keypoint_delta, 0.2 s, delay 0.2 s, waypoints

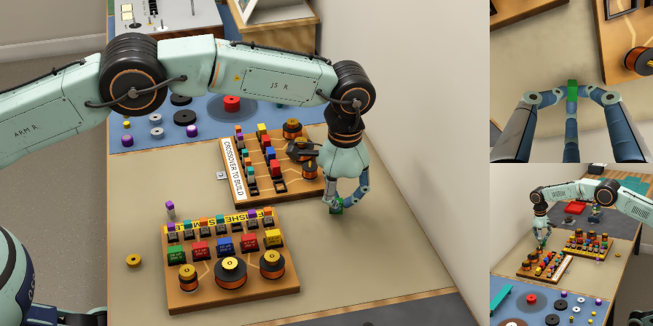R 143 772 827, -1 100 0, 58 1 81, 12, tips 0 -14 146, 14 9 146, -11 6 145. Base. Camera 809, -3 63 78, 100 5 0

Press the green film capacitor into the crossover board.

R468468517501500518499500484t500514493i483489490m514491491 B501500500
